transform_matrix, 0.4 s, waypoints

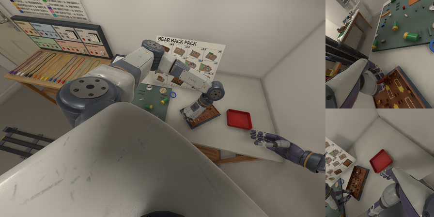R 488 -141 146, -35 84 -41, 80 4 -61, 96, tips 15 -12 123, 21 106 124, 4 106 125, -13 107 122, -28 104 102. L 401 149 45, 10 -7 -99, 95 -30 12, 14, tips 15 -32 124, 24 -61 125, 6 -61 125, -10 -41 63, -21 -39 57. Base. Head 47 60. Camera 95 49 633, 33 36 -87, 74 -68 0
right matrix: 0.494 0.795 -0.352 0.488 0.537 0.040 0.843 -0.141 0.684 -0.605 -0.407 0.146; gripper: 0.096; thumb: 0.015 -0.012 0.123; index: 0.021 0.106 0.124; middle: 0.004 0.106 0.125; ring: -0.013 0.107 0.122; little: -0.028 0.104 0.102
left matrix: 0.308 0.946 0.101 0.401 0.951 -0.303 -0.066 0.149 -0.032 0.116 -0.993 0.045; gripper: 0.014; thumb: 0.015 -0.032 0.124; index: 0.024 -0.061 0.125; middle: 0.006 -0.061 0.125; ring: -0.010 -0.041 0.063; little: -0.021 -0.039 0.057
base: 0.000 0.000 0.000
head: 0.826 1.055

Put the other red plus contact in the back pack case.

left matrix: 0.308 0.946 0.101 0.402 0.951 -0.302 -0.066 0.150 -0.032 0.116 -0.993 0.080; thumb: 0.014 -0.032 0.124; ring: -0.010 -0.041 0.066; little: -0.021 -0.039 0.059
